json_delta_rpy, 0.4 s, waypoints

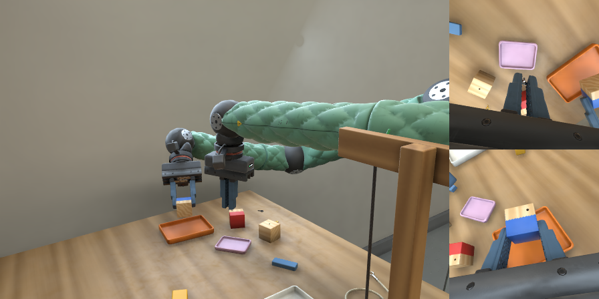R 897 -425 80, 24 74 -63, 95 -31 0, 39. L 826 -289 113, 4 -3 -100, 58 -81 5, 8. Camera 1170 444 467, -41 -88 -26, -90 43 -5

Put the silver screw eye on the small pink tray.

{"right": {"position": {"x": -0.5, "y": 0.1, "z": 0.6}, "rotation": {"roll": -0.2, "pitch": -0.1, "yaw": -0.1}, "grip": 0.27}, "left": {"position": {"x": -0.9, "y": 11.0, "z": -52.6}, "rotation": {"roll": 1.7, "pitch": 1.9, "yaw": 0.1}, "grip": 0.00}}
